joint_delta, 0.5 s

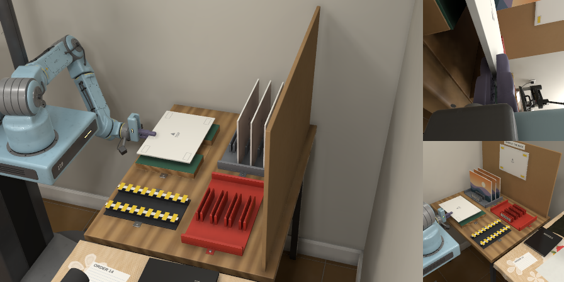R joints -104 92 -30 122 104 -67 -40, 354 288 45, 100 0 0, 0 0 100, 4. Torso joints 581. Base. Camera 1089 -1114 1181, -27 75 -60, 95 31 -4

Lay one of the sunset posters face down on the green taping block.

R502520507477514498495519
